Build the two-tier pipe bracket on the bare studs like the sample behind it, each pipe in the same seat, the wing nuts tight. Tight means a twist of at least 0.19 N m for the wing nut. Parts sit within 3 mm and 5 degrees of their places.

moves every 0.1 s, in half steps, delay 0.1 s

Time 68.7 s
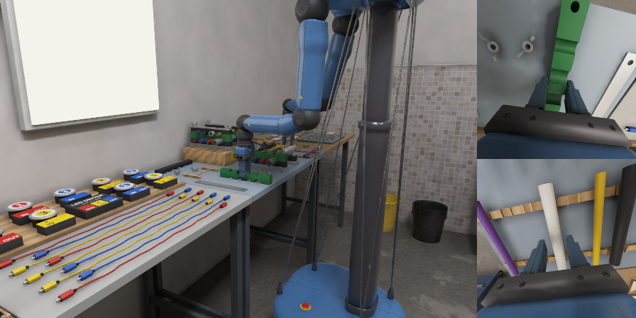C514 R574605754500600500415500552040e607536682 L507612620500600500448500415035e562541563

hold
hold
hold
hold
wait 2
L503480506
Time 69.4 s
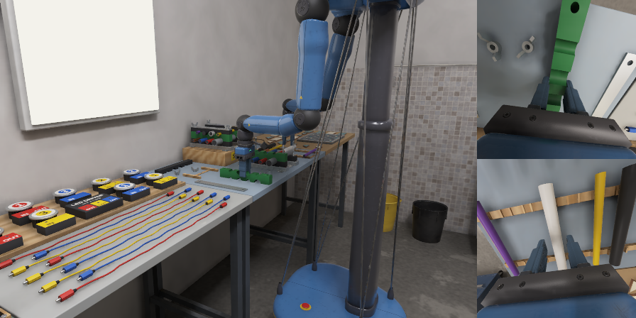C514 R574605754500600500415500552040e607536682 L507612620500600500448500415030e562541563

L510458516
L520442540
L531432561
L538432574
L540436579501500498500
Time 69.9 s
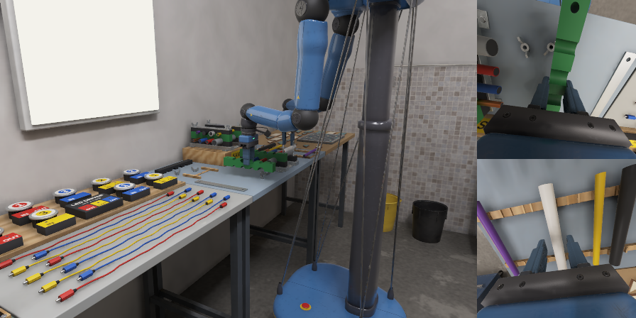C514 R574605754500600500415500552040e607536682 L513597632499600500448500415030e559541567

L541438582
L541438582
L543438581
L542440583
L543450586
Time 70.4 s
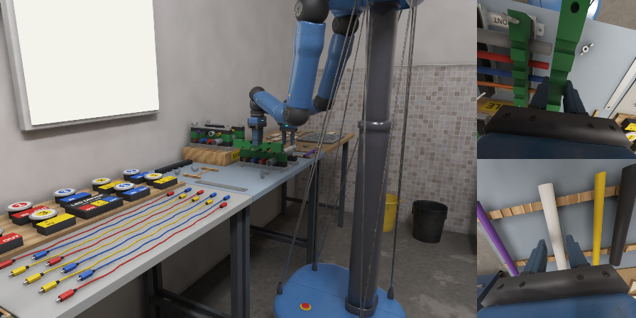C514 R574605754500600500415500552040e607536682 L524581655500600500448500415030e554538583

L548464590
L549482596
L548494598
L549498596
L549498596
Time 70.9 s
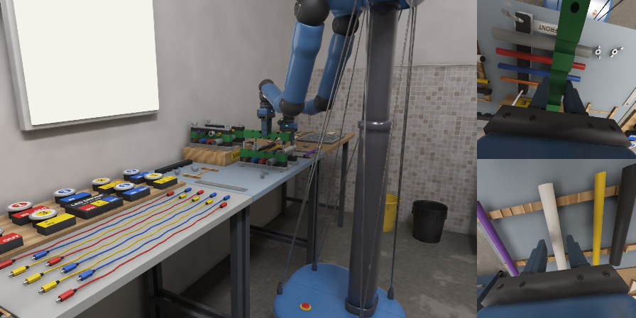C514 R574605755500600500415500552040e607536682 L538576681500600500448500415030e554530604

L547500592
L541506582
L528514558
L516518533
L507514513
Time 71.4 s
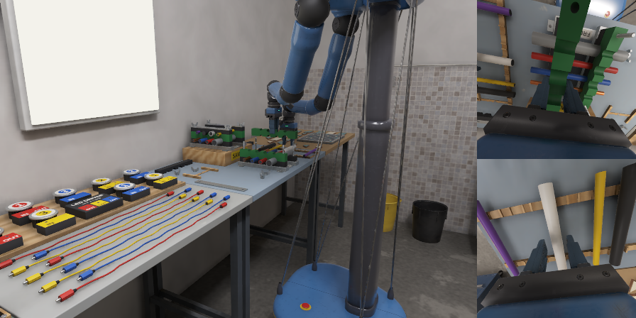C514 R574605755500600500415500552040e607536682 L547579700500600500448500415030e556520621

L501504503
hold
hold
L498504499
L497510501
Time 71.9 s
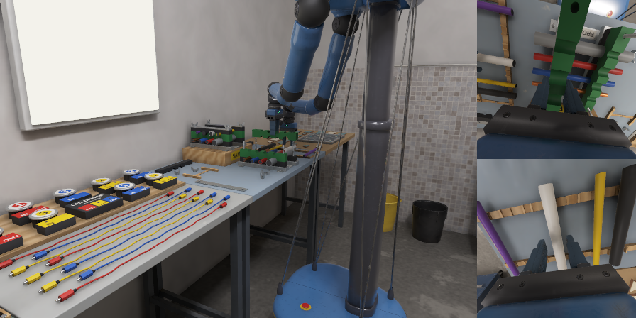C514 R574605754500600500415500552040e607536682 L547580701500600500448500415030e556520621

L498520499
L500528500
L501544498
L501558498
L500560500
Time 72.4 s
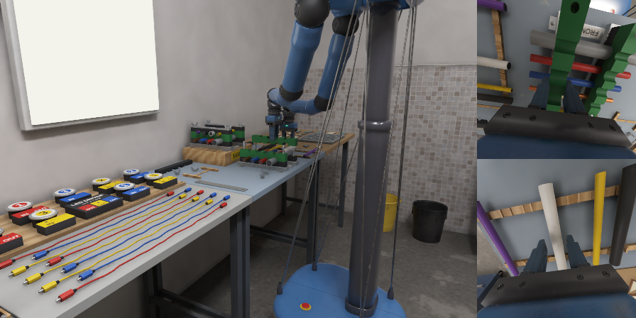C514 R574605755500600500415500552040e607536682 L547591700500600500448500415030e556519622

L500554500
L500540500
L500524500502500501512
L500508500
hold
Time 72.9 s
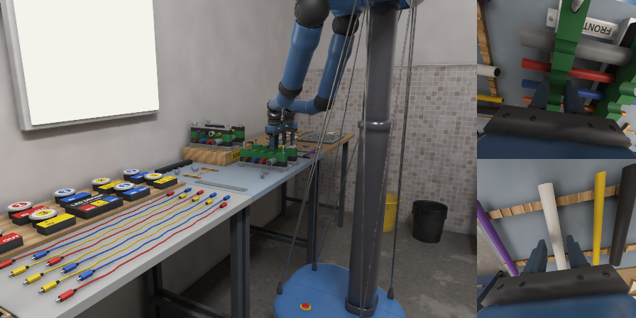C514 R574605755500600500415500552040e607536682 L547601701500600501448500415032e556516625

hold
hold
hold
L500480500
L499456497
L487438486
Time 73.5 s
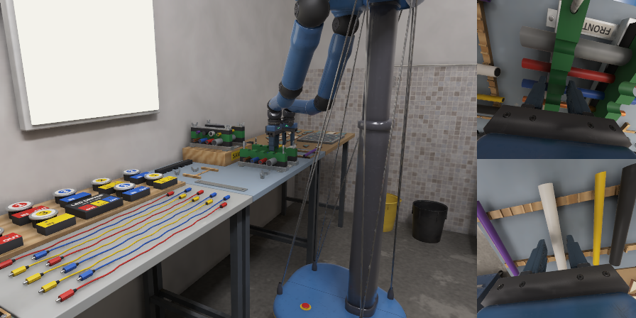C514 R574605755500600500415500552040e607536682 L547598701500600501448501415042e556518623

L472434472
L451454452
L431480434
L421494427
L422496425
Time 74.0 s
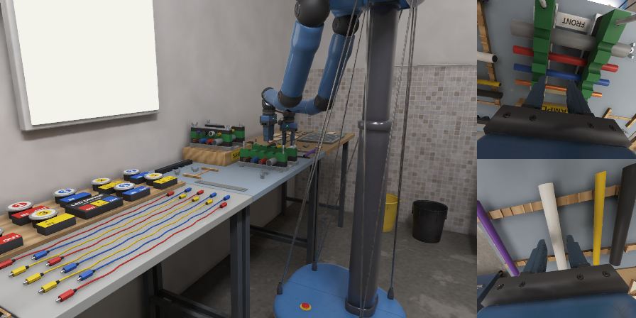C514 R574605755500600500415500552040e607536682 L535586689500600501448501415042e551528608

L424494426
L423494428
L423494428
L425494427497500501500
L424492429
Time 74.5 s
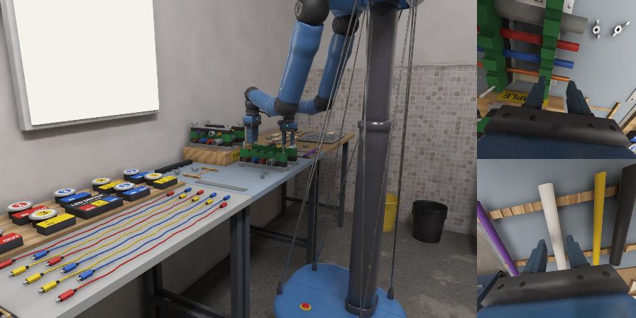C514 R574605755500600500415500552040e607536682 L513584669500600501448501415042e547534595

L423494428
L423494428
L424494426
L424492429
L424492429
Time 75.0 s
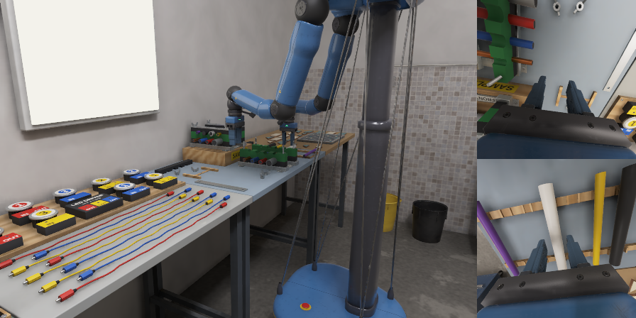C514 R574605755500600500415500552040e607536682 L492583648500600501448501415042e542535586

L424492429
L424494429
L426494430
L430494432
L444494448
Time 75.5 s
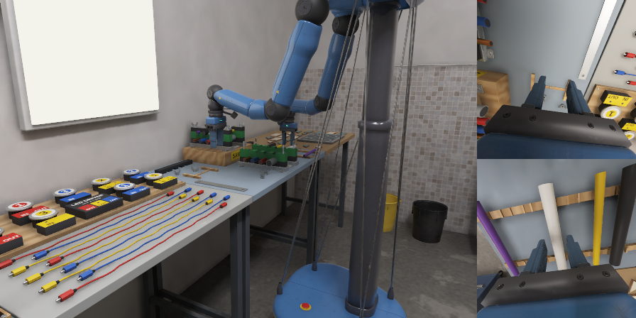C514 R574605755500600500415500552040e607536682 L471581629500600501448501415042e534534582

L464496465
L483498484
L496498495
hold
hold
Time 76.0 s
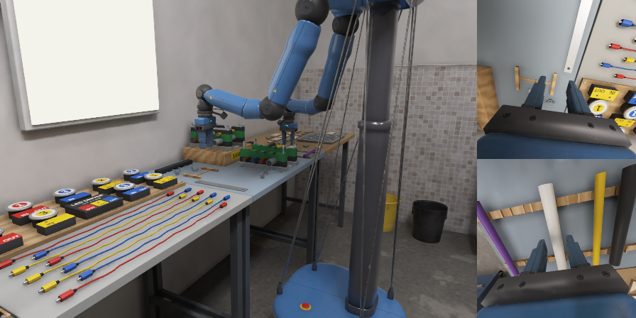C514 R574605755500600500415500552040e607536682 L464580622500600500448500415042e532534581

R500516500
R500534500
R500540500502502501500
R502534501
R503520499
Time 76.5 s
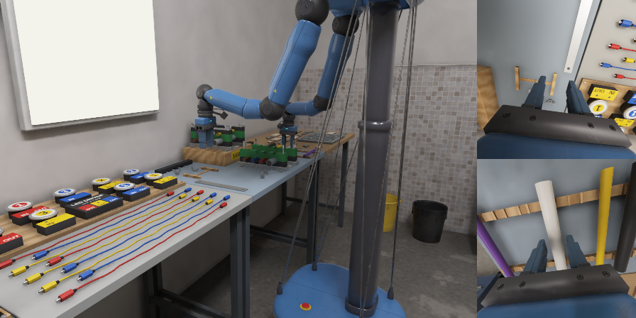C514 R574612755500600500415500553040e606535683 L464580622500600500448500415042e532534581

hold
hold
R500498500500500500460
R500500500
hold
hold
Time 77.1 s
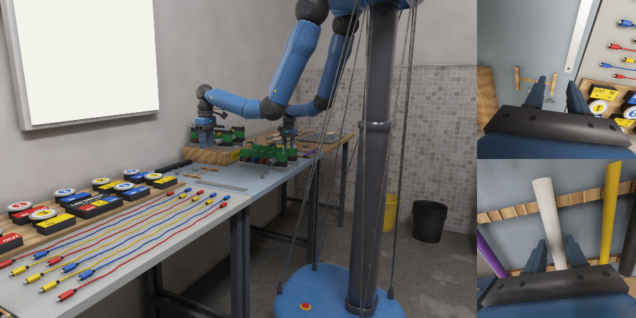C514 R575613755500600500415500553037e606535683 L465580622500600500448500415042e532534581

hold
hold
hold
hold
R497480494
R492458485
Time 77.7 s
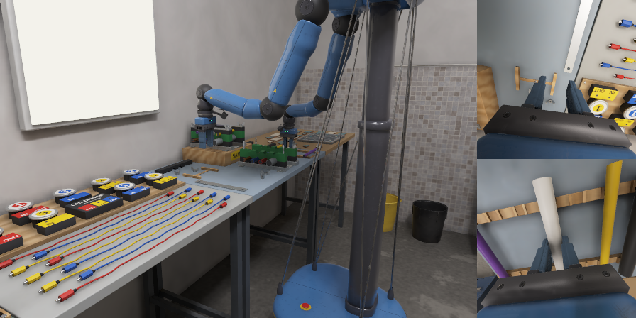C514 R574612754500600500415500553023e606536683 L465580622500600500448500415042e532534581

R485440468
R479428449
R473430434
R467438424
R463452415
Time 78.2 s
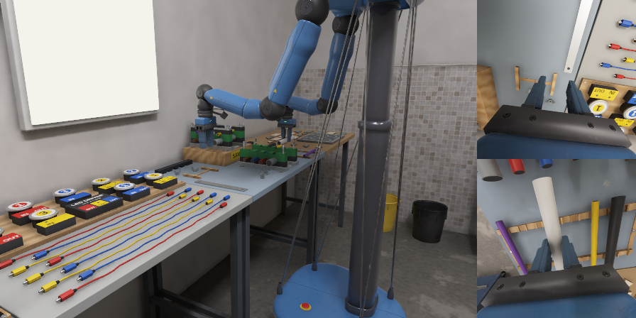C514 R568594740500600501415499553023e609539671 L465580622500600500448500415042e532534581

R461466410
R459482406
R458494404
R457500401
R457502401
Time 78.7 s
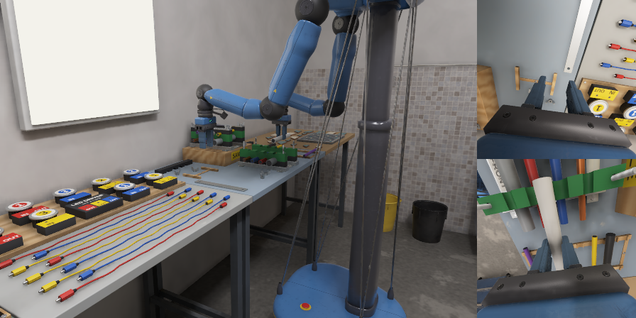C514 R557589714500600501415500553023e614541659 L465580622500600500448500415042e532534581

R457500401
R458500404
R461504410
R464508418
R474514441
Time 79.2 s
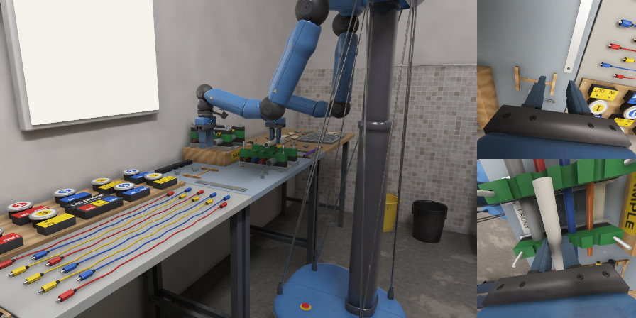C514 R546590689500600501415500553023e618541655 L465580622500600500448500415042e532534581

R485520465
R492514485
hold
hold
R500508500
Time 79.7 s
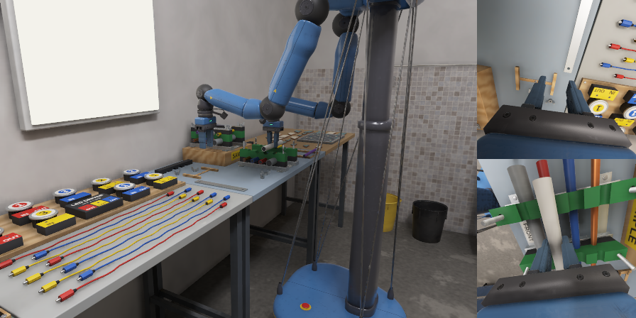C514 R544593684500600500415500553023e618541655 L465580622500600500448500415042e532534581

R498514499
R498516499
R500514500
R500514500
R500514500499500502513
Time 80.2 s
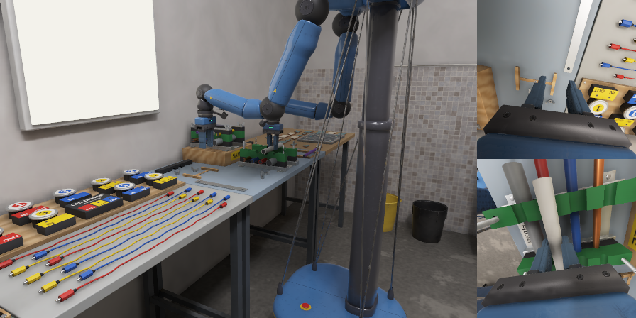C514 R544597684500600501415500553023e618541655 L464580622500600500448500415042e532534581

hold
hold
hold
hold
hold
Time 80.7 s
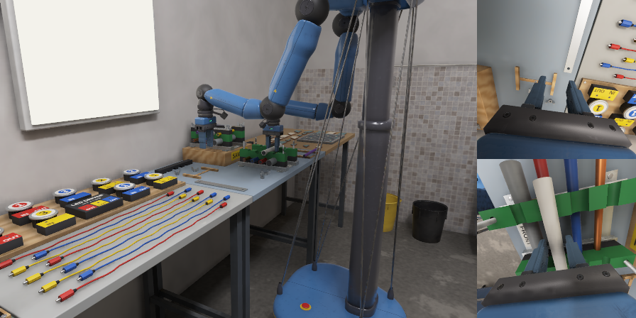C514 R544598684499600500415499553036e619541655 L465580622500600500448500415042e532534581

hold
hold
R500476500
R505454503500500500494
R524446519
R545450539
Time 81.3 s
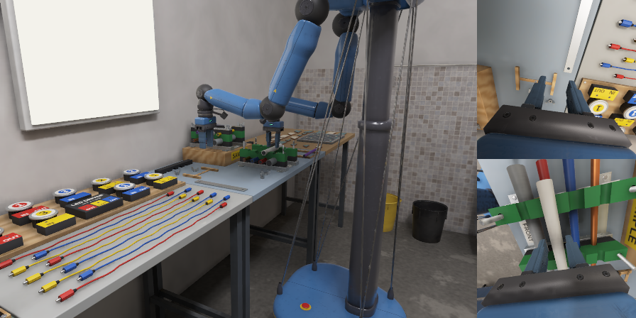C514 R546590686499600500415499553036e619541654 L464580622500600500448500415042e532534581

R563470556
R577490568
R585500571
R585502571
R582512572
